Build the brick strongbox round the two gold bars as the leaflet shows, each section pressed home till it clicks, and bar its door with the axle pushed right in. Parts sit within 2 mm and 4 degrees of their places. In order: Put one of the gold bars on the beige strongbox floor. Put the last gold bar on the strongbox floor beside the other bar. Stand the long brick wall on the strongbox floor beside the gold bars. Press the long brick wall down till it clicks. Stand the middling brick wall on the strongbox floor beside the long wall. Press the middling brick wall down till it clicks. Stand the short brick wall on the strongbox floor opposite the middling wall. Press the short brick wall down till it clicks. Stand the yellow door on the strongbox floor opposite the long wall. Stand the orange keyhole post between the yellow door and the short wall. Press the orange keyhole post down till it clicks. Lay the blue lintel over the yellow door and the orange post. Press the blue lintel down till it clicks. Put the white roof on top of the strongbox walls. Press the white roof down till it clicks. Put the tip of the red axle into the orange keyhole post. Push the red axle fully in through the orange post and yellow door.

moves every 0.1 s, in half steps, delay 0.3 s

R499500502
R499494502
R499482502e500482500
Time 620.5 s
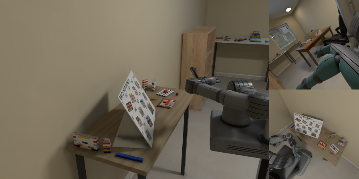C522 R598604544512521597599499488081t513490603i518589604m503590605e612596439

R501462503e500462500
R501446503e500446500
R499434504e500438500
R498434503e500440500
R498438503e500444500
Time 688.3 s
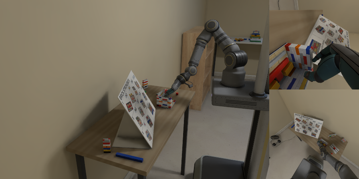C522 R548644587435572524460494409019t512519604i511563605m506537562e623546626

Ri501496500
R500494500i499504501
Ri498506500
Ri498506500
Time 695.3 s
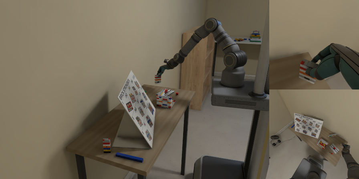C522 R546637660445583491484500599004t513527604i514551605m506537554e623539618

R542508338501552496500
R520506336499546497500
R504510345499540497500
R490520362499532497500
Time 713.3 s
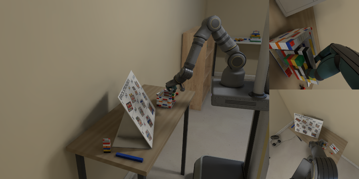C522 R557643595522584550409500541005t513526604i514549605m505538553e608537586

hold
hold
hold
R494500501499500502500
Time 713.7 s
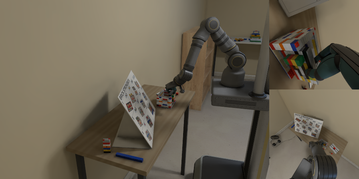C522 R556645595522584550409500541005t513526604i514549605m505538553e606538586

R490502501498500503500
R487504501
R488506500
R493506500
R496504499
R500502500
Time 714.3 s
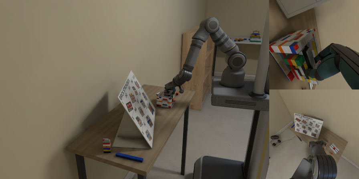C522 R555646595521584549409499541005t513526604i514549605m505538553e606538586

R502502501
R499502502
R496502502
R499502502
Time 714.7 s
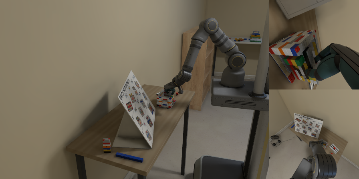C522 R554647595521584549409499541005t513526604i514549605m505538553e605539586

R502500501
R502500501
R496500502
R497502501
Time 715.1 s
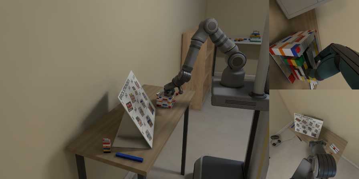C522 R554647595521584549409499541005t513526604i514549605m505538553e605540586

R500502500
R500504500
R500504500
R498504499
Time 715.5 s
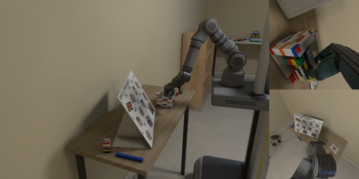C522 R554647595521584549409499541005t513526604i514549605m505538553e604540586

R498504499
hold
R500502500t502511497
hold
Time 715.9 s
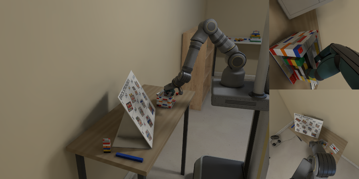C522 R554648595521584549409499541005t513526604i514549605m505538553e604540586

hold
Rt501506499i501495499
Rt499500500i500499500
Rt500499500i500501500
Rt500498500i500501500
Rt500498500i500502500
Rt500497500i499503500
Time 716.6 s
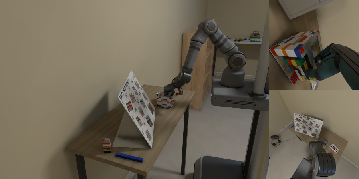C522 R554649594521585549409499541006t512525604i513550606m505538553e603541586

Rt500494500i499508499m500499503
Rt500496500
Rt500498500m500498504
Rm500500505
R499488502m500500505
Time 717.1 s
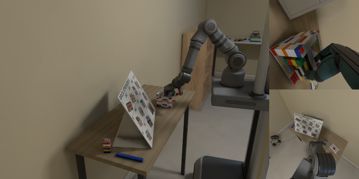C522 R554649594521585549409499541014t512520604i513555605m505537554e603541586

R500468500m500500503
R502460501m500500502
R502468501m500500502
R501484503
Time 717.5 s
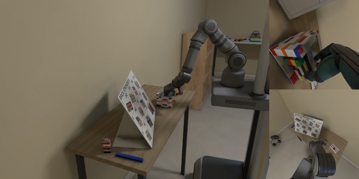C522 R554647594521584549409499541016t512519604i512559605m505536560e604540586

Rm500501501
hold
hold
R499476502
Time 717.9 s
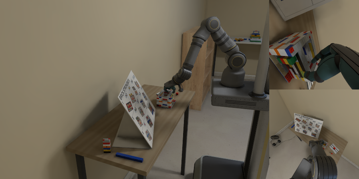C522 R554643594521585549409499541016t512519604i513559605m506536562e607537586

R499448502
R499412502
R502386501
R502370501
R502366501
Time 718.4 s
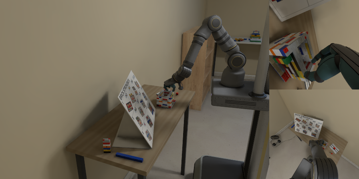C522 R554638594521585549409499541016t512519604i513559605m506537562e609536586

R500376500
R500392500
R499416502
R499438502
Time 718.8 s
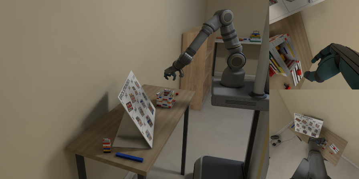C522 R554618594520585549409498541016t512519604i513559605m506537562e624527584

R499462502
hold
hold
hold
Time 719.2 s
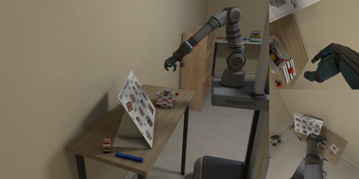C522 R554604594521585549409499541016t512519604i513559605m506537562e635524582

hold
hold
hold
hold
R499502504
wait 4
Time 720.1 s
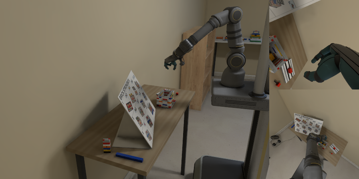C522 R554603594521584549409499541016t512519604i513559605m506537562e635524582

B500502500
B501509500
B502519500
R498500496 B503530500
B504539499
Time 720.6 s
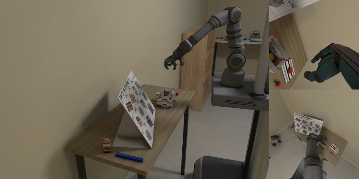C522 R554603594521585549409499541016t512519604i513559605m506537562e635524582

B505547499
B505553500
B505559500
B506564499
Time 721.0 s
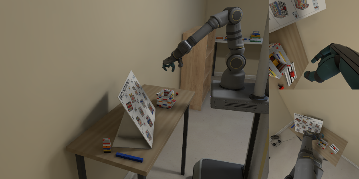C522 R548603581521585549409499541016t512519604i513559605m506537562e628524566

B507567499
B507568499
B506567499
B506565499
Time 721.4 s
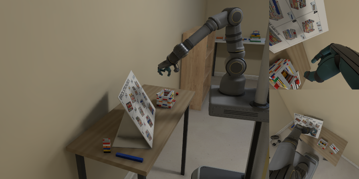C522 R539603561521585549409499541016t512519604i513559605m506537562e620524548

B506562500
B506557500
B505551499
B504543499
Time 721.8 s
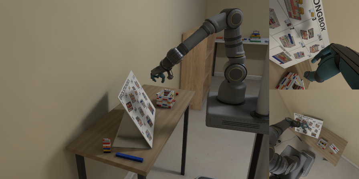C522 R528603534521584549409499541016t512519604i513559605m506537562e609524521

B503535500
B503526500
B502516500
hold
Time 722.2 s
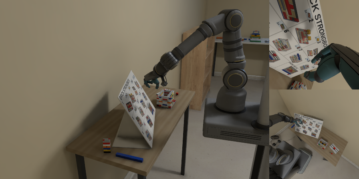C522 R519603513521584549409499541016t512519604i513559605m506537562e600524500

hold
hold
hold
R495502497t500499500i500501500
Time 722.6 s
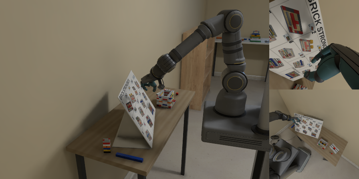C522 R516603506521584549409499541016t512519604i513559605m506537562e597524493

R482512488t500493500i500507500
R463524469t500491500i500509500
R443538438
R435548409500498500500
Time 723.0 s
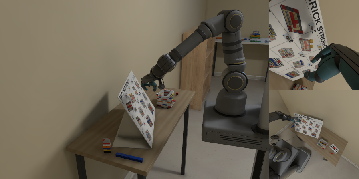C522 R516603506521584549409499541017t512519604i513559605m506537562e597524494

R449544380
R471536361503494499500
R485530351506490499500
R481532354507484497500
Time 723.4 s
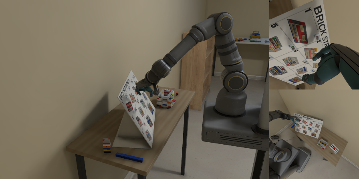C522 R507609496521584549409499541029t512511604i512568605m506537562e581530494

R453546375508478498500
R421562402511474498500
R393574434512472496500
R377582455512470496500
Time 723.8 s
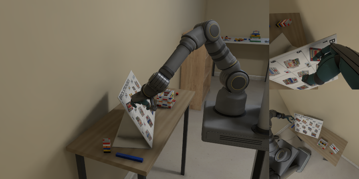C522 R504614475520583552407499537030t512510604i512568605m506537562e571536488

R370582472514470497500
R371580485513470499500
R383576495511474498500
R401568504508478498500
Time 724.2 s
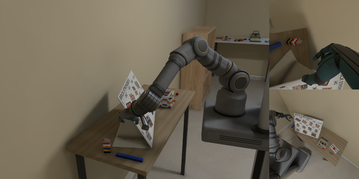C522 R489625461514579560403499523030t512510604i512568605m506537562e558551479

R427558512507482500500
R453544517
R473528516502492501500
hold
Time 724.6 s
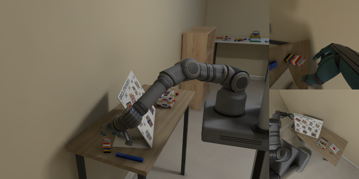C522 R469637458507575566400501509030t512510604i512568605m506537562e551572472

hold
hold
hold
R500512514
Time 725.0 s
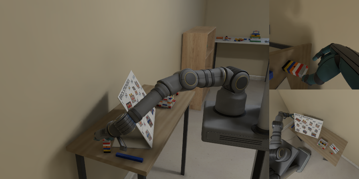C522 R463643460503573568400500504030t512510604i512568605m506537562e549580471

R501524527
R502532537
R502532537
R502528530
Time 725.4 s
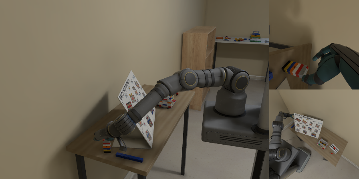C522 R463644461502573568400500503030t512510604i512568605m506537562e549580471

R502522526
R502514516
hold
hold
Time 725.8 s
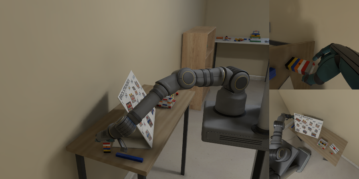C522 R463650467502573568400500504030t512510604i512568605m506537562e548580474

R501500503
hold
hold
hold
hold
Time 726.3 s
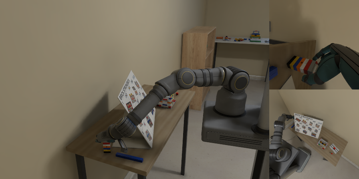C522 R463651468502573568400500503030t512510604i512568605m506537562e548580475

R502498501
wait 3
Rt500506500i500495500
hold
R501498503i500495500
Rt500504500i500496500
Rt500504500i500496500
Rt500504500i500496500
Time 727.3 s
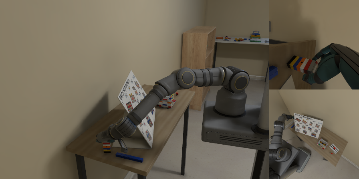C522 R463651468502573568400500504024t512514604i512565605m506537562e548580475

Rt500504500i500496500
Rt500501500i500499500
Rt501504499i501496499
Rt501509498i501492498m500500497
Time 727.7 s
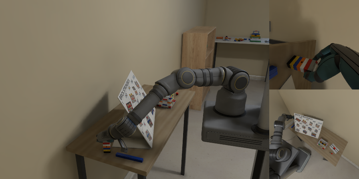C522 R463651468502573568400500503018t512518605i512560605m506537562e548580475

Rt501511498i501490498
Rt501510498
R502484501t501510498i501490498m500500497
R502462501
R502424501m500500497
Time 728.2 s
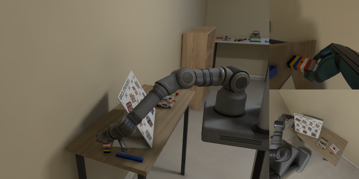C522 R463651468502573568400500504016t513519604i513559605m506537560e548580475

R501384503
R502356504m500500498
R504346505
R506344506m500500498
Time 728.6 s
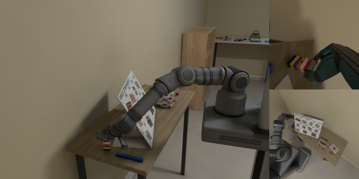C522 R463646468502573568400500503016t513519604i513559605m506537557e548576476

R507340507
R511336509
R514332512t500510498m500501499
R521334516
